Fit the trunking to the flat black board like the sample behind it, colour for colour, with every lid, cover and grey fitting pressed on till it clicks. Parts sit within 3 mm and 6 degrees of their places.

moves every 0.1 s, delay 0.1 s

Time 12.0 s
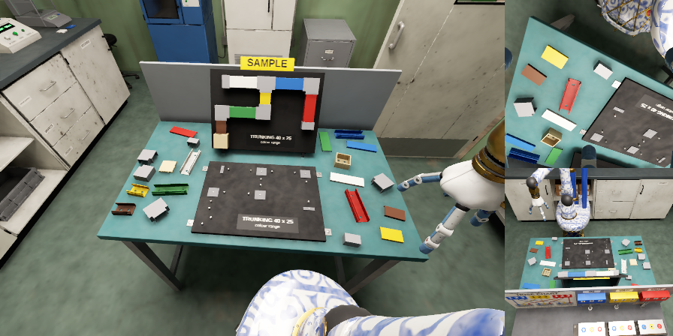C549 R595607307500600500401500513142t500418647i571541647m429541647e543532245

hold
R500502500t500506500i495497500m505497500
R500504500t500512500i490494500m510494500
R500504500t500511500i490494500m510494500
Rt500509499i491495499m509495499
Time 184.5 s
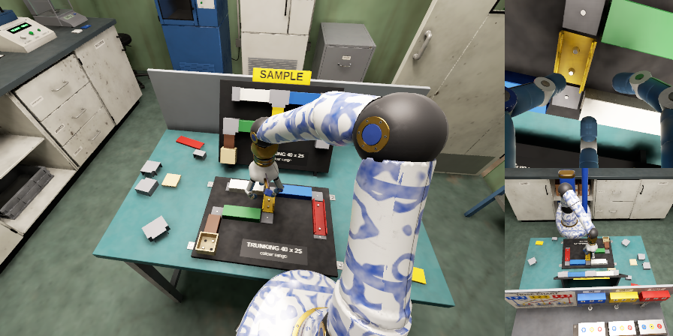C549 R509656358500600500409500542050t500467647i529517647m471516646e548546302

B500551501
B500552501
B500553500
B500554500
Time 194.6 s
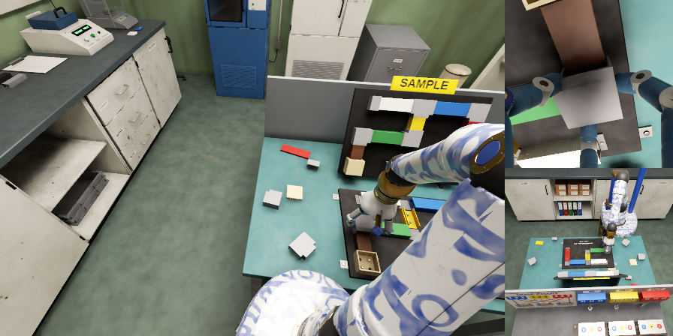C549 R587661331501600501442500582051t500466646i529516646m471517646e564539280

R500509500e508503503
R501510500
R500509500
R500509500
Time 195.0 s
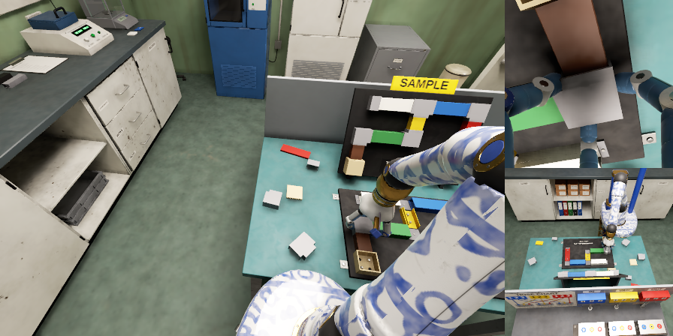C549 R587665331500600501442500582051t500466646i529516646m471517646e567540281

R500510500
R500512500
R500514500i474487489m524487490
hold
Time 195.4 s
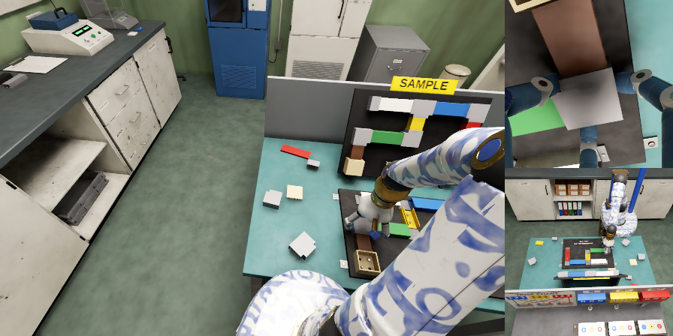C549 R587666332501600501443500582051t500466645i529516645m471516645e568541283

hold
R500507501
R500502501
R500499500
R500498500
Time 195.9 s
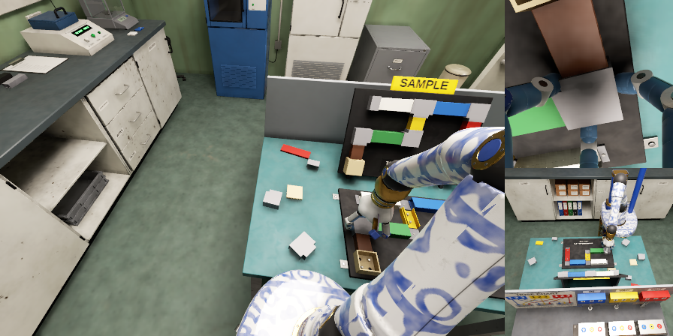C549 R587666331501600501442500582051t500466645i529516645m471516645e567540282

R500498501
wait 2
Rt500511497i486492496m513493496
R500499501t500501500i499500500m501500500
Rt500499500i501500500m499500500
R500497500t500499500i501501500m499501500
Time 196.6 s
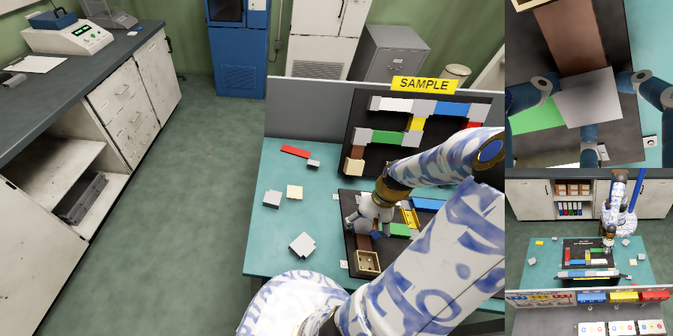C549 R587665331500600501442499582054t500464646i531517646m470517646e567540282

R500492500t500499500i501501500m499501500
R499487501t500499500i501501500m498501500
R495483505500502500500t500499499
R489482512499506499500i502501500m498501500
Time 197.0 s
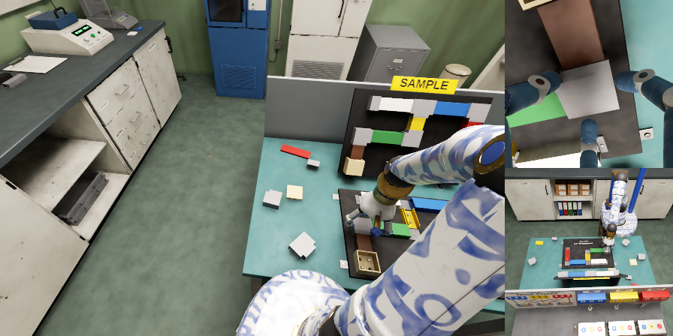C549 R586661332501600501443499582058t500462646i532518646m469518646e566539280

R479488525497512499500t500499500i502502500m498501500
R470494538496518498500t500499501
R465499546495521498500t500499501m498501501
R464500549495522498500
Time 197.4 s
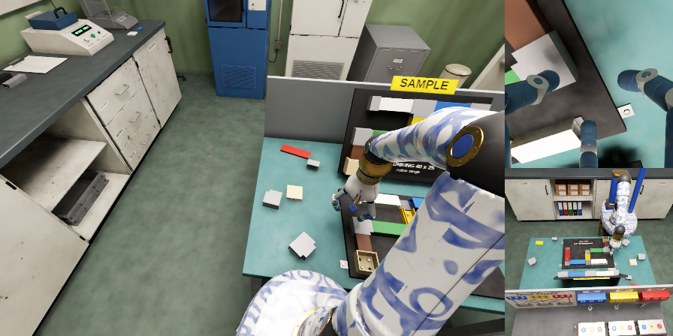C549 R576657344503600496461505592062t500461646i534519646m467519646e562540284

R467500552496522499500
R471500554496523499500
R478500556496523500500
R484500558496522500500
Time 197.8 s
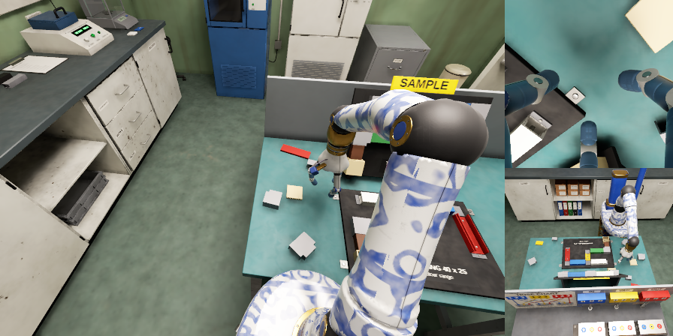C549 R562657367501599486495514599063t500461647i534520646m465520647e559549304

R492501556496521501500
R499501552497519501500
R503503544498516501500
R504505534499513501500
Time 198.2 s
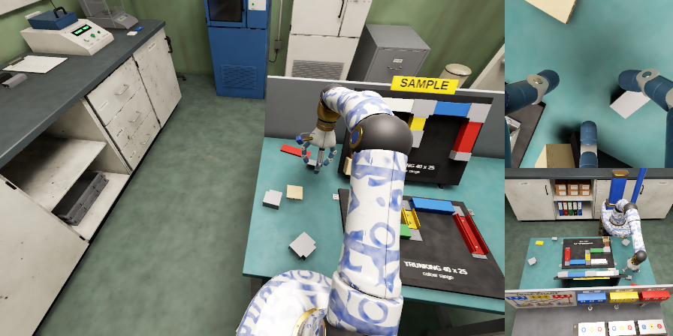C549 R559657390495598480524521595063t500461647i534520646m465520647e557569323

R504509521500508500500
R503511510500504500500
R502507503
hold
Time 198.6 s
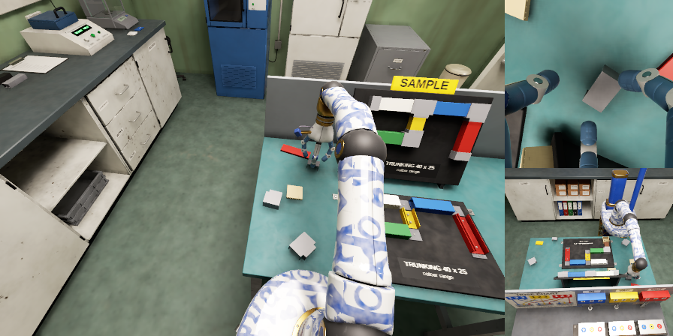C549 R560661398492597478534523591063t500461647i534520646m465520647e557584332

R501500500
hold
R501501500t500501500m501499500
R501503500m501500500
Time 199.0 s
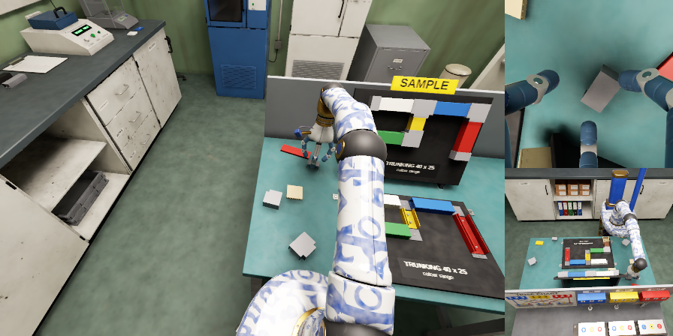C549 R561661398492597479534523591063t500461647i534520646m465520647e557585332

R501507499
R501509499
R501508500
R500505500
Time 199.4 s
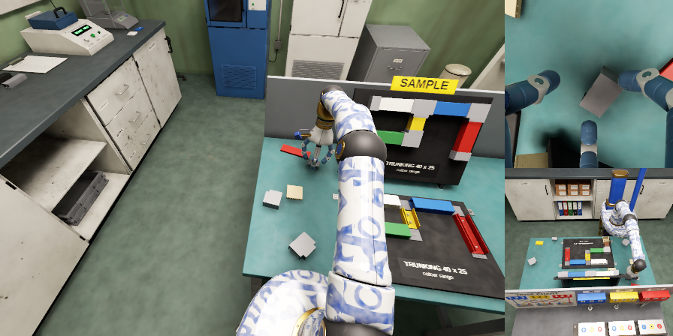C549 R561664398492597479534523591062t500461647i534520646m466520647e557585332

hold
hold
hold
R500501500t500503500i498499501m503498500
Rt500508500i493496501m508495500
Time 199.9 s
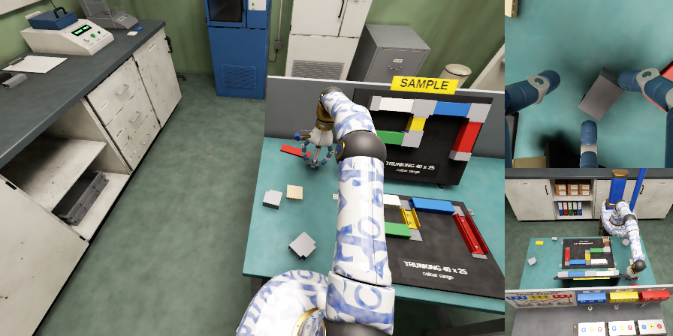C549 R561665398492597479534523591062t500461647i534520646m466520647e557586332

R501501500t500512500i490494500m511494500
Rt500512500i489494500m511494500
R500500500t500503500i498499499m502499499
Rt500500499i494498498m505498498
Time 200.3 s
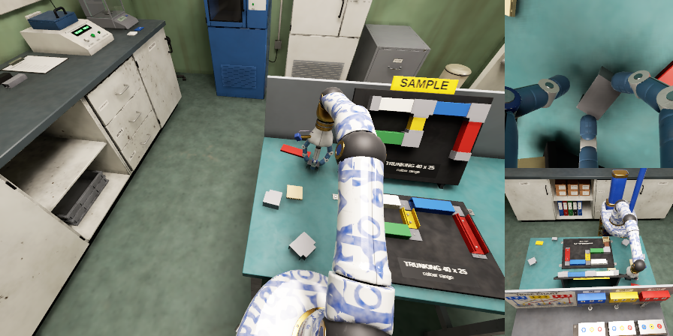C549 R561665398492597479534522591044t500473647i528515647m473515648e557586332

Rt500500499i493497497m507497497
Rt500501498
Rt500504499i491497498m509497497
Ri491498498m509497498
Rt500504499i490497497m510497497
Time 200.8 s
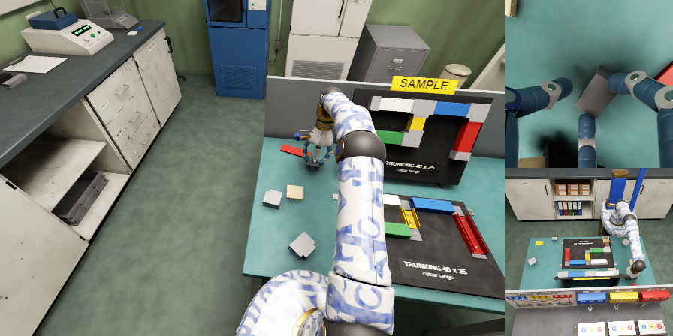C549 R561665398492597479534522591040t500475645i527512646m474512646e557586332

Rt500503499i489497497m511496497
Rt500503499i488496496m513496496
hold
hold
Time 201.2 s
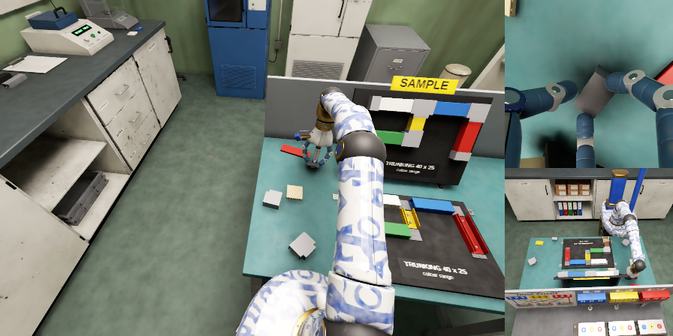C549 R561665398492597479534522591035t500480644i526511646m474510646e557586332

hold
hold
hold
hold
R499500500
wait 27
R500491499
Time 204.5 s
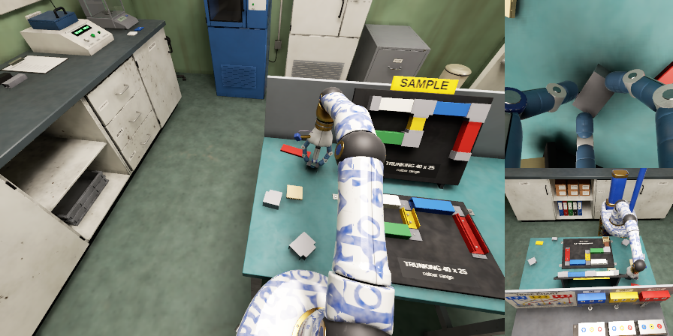C549 R561665398492597479534522591035t500480644i527510646m474510646e557586332

R500481498500499500500
R498472492500494500500
R496469484500487500500
R495474474499478500500
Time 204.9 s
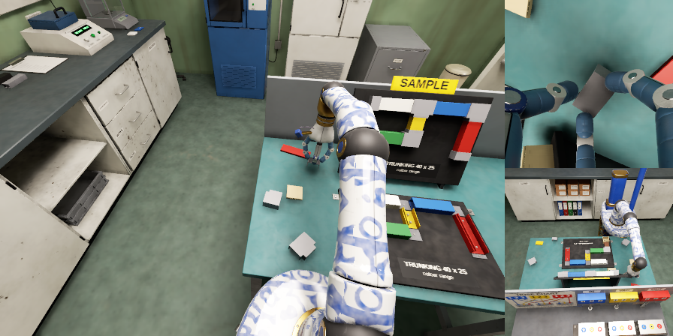C549 R560658396493598479530522593035t500480644i527510646m474510646e557581330

R496483467499472500500
R501492464499469500500
R508496464499468500500
R516498468499469500500
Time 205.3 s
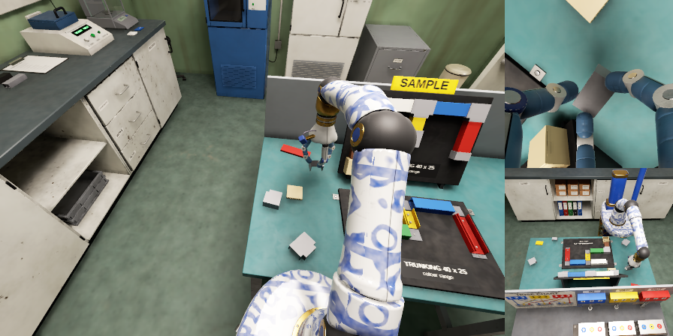C549 R560650383502598478493522597034t500480644i527510646m474510646e556564319

R522499471499469500500e511479476
R527500475499469499500
R530500478499468499500
R531500481499468500500
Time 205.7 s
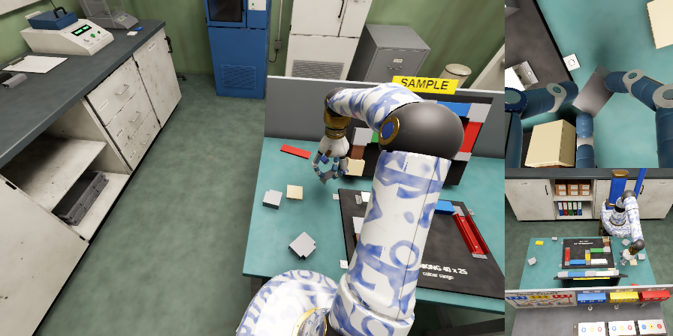C549 R569650371512598482449522583034t500480644i527510646m474510646e560553308

R533499483499469500500
R534500484499469500500
R533501485499469499500
R532503487500471499500
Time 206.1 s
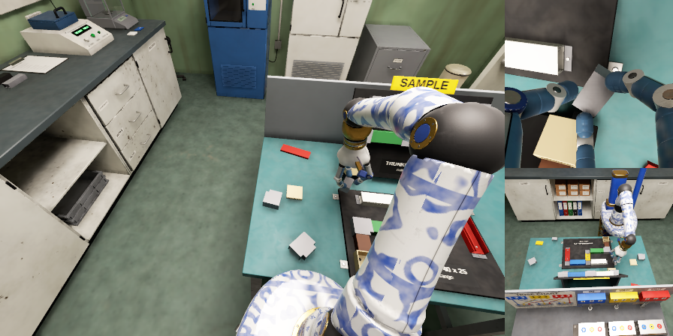C549 R583650363519598490416522550034t500480644i527510646m474510646e564548299

R528505489500475500500
R519509492500484500500
R508512496500492500500
R502508499
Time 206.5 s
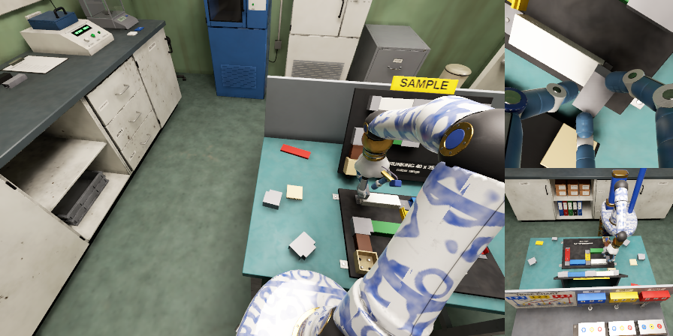C549 R595653359522598498404522517034t500480644i527510646m474510646e569546293

hold
hold
hold
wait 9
R499501501499500499500
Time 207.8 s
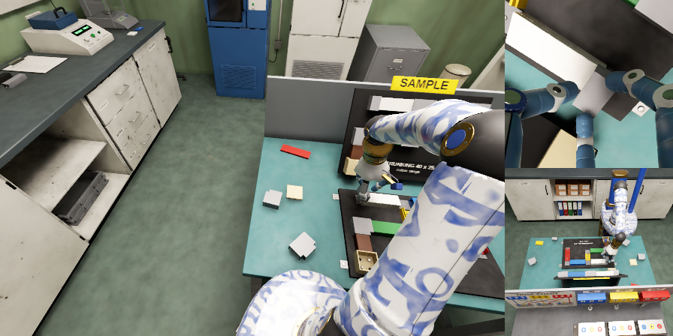C549 R595655358522598498404522515034t500480644i527510646m474510646e569546294

R499503502499499498500
R499504502
R499504500
R500505500
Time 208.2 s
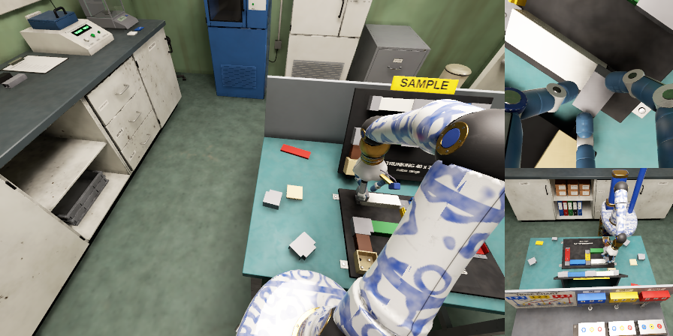C549 R595656359524597498404524514034t500480644i527510646m474510646e569547295

R500505500
R500503500
R500501500
hold
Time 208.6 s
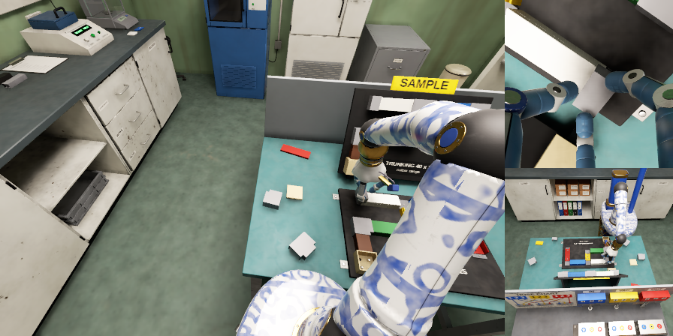C549 R595658359524597498404524514034t500480644i527510646m474510646e569548296

hold
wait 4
R500504500
R500508500
R500510500
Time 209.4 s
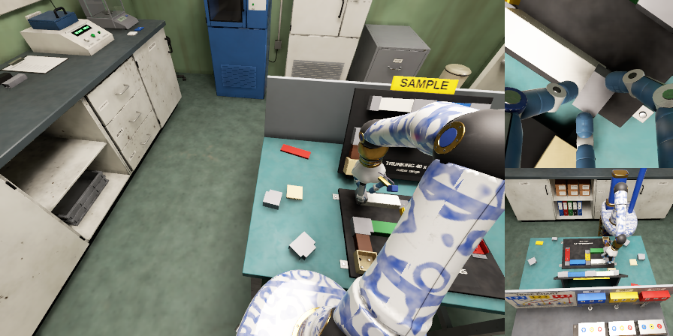C549 R595659359523597498404524514034t500480644i527510646m474510646e570548296

R500509500
R500510500
R500511500
R501513500
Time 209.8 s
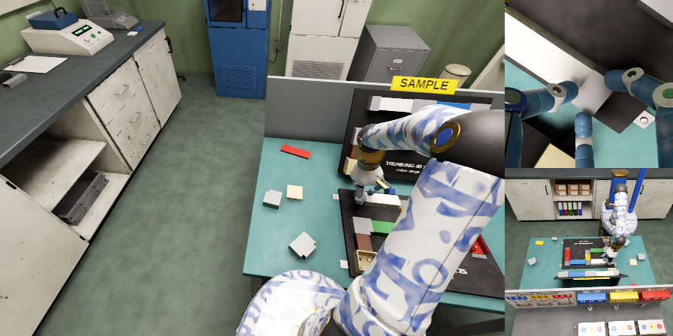C549 R595662359524597498404524514034t500480644i527508645m475507645e570549299

R502515500
Ri486502498m511502498
hold
R504506499m511504499
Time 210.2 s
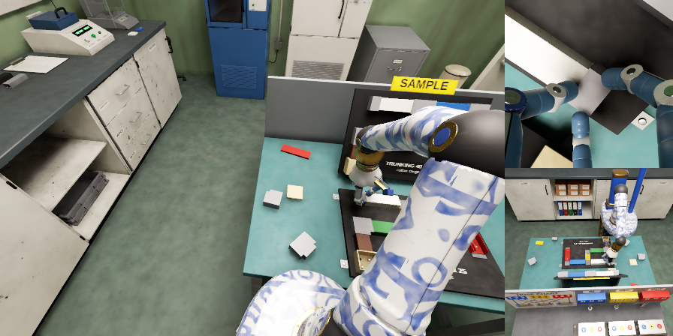C549 R594663360523597498404523514033t500480644i528505643m475504643e571550300

R504500499
R503498499
R501497500
R500497500
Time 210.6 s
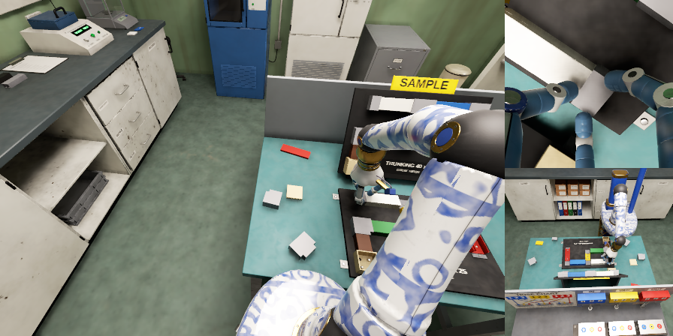C549 R595662359523597498404523514034t500480644i527509646m475509646e570549298

hold
hold
Rm512498496
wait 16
R500499500i488497496m511498496
Rt500495501i493500498m506500498
Rt500488503i500504500m498505500
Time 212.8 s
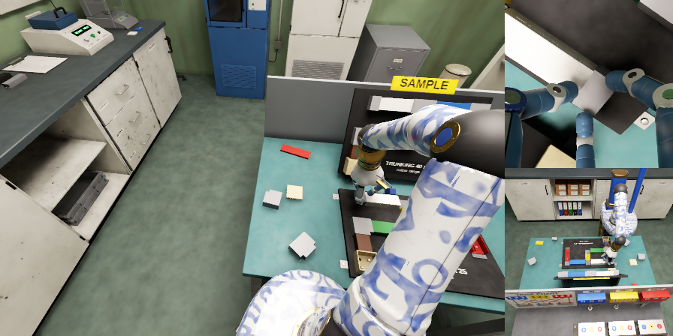C549 R595662359524597497404524514034t500480644i527510646m475509646e570549298

R500497500t500484503i505507501m493508501
R499492500i506508501m492509501
R498488500i505506500m494506500
R491488502500501500500i502503500
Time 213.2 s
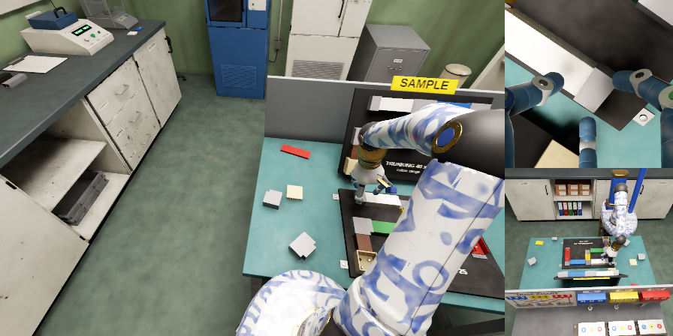C549 R595660359524597498404524514055t500464647i531517647m469517647e570549297

R482490506
R471495513500502500500
R463498519499503500500
R459500528499503500500
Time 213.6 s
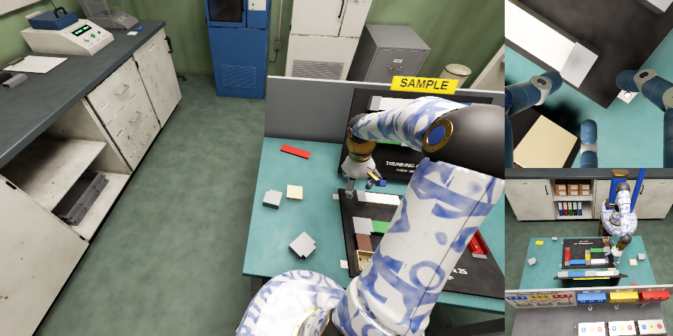C549 R585656363524597497404524516058t500463647i532518647m468519646e566547298

R460500535500503501500
R461501539501503501500e491520529
R462500540501503500500e489523530
R463500541501503500500
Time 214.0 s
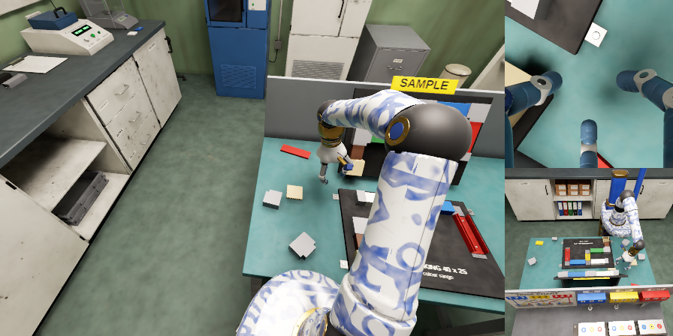C549 R568656378523597495405523521058t500463647i532518647m468519646e561554309

R465500540501503501500
R468500537501503501500
R473500532500502500500
R478500527501502500500
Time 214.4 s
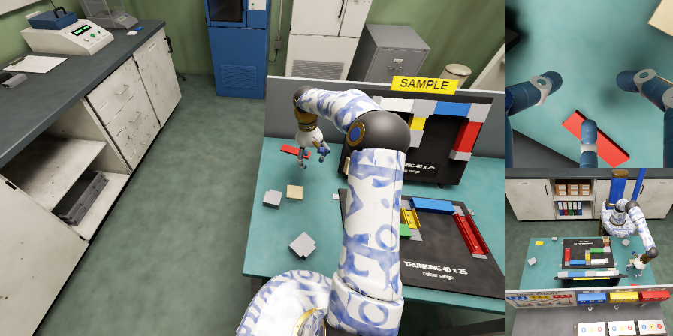C549 R553656395522597494406523525058t500463647i532519647m468519646e554566322

R483500521501502500500
R490500512
hold
hold
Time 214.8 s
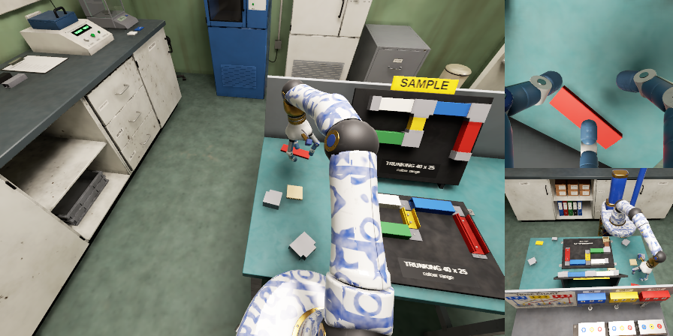C549 R547656402522597493406523527058t500463647i532519647m468519646e548576329

hold
R500499500
R500494500e501494500
R500486500e501486500
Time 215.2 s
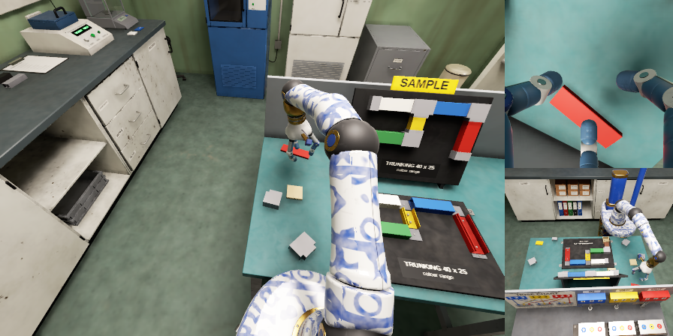C549 R547656402522597493406523527058t500463647i532519647m468519646e548576329

R501480500e500480500
R501478500e500479500
R500480500e500479500
R500487500e500485500
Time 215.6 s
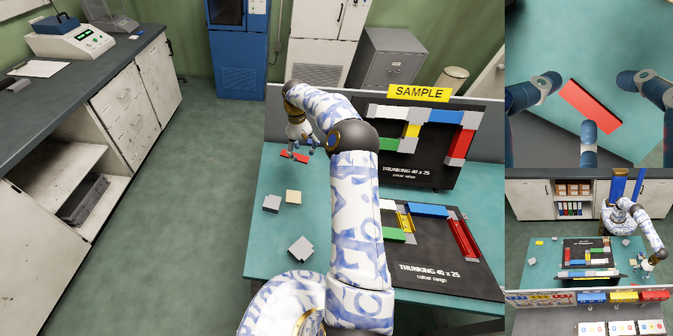C549 R547656402522597494406523527058t500463647i532519647m468519646e549577329

R500494500e500494500
hold
R500499500
hold
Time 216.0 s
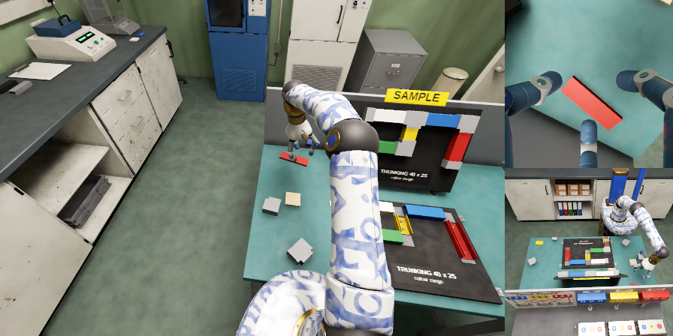C549 R547656402522597494406523527058t500463647i532519647m468519646e549576329

hold
B501499500
B507493499
B516485497
B522480497
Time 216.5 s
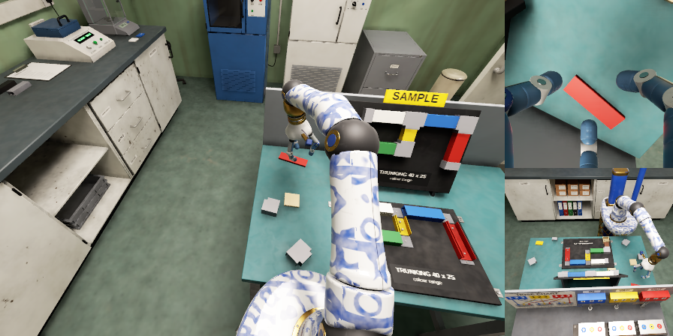C549 R547656403522597494406523527058t500463647i532519647m468519646e548576328

B522480497
B516486498
B508493499
hold
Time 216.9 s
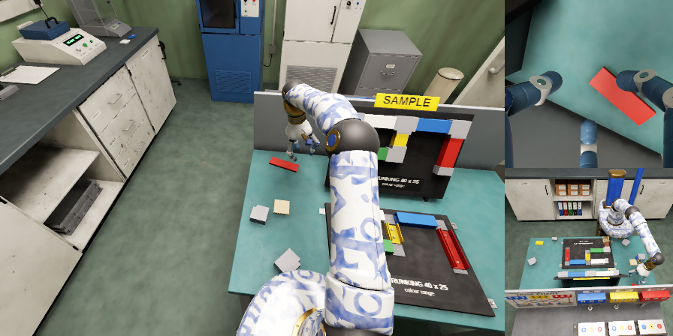C549 R547656402521597493406522527058t500463647i532519647m467519646e548576328

hold
hold
R499500501t500501500i499500500
R493500506500501500500t500502499i498499499m501499500
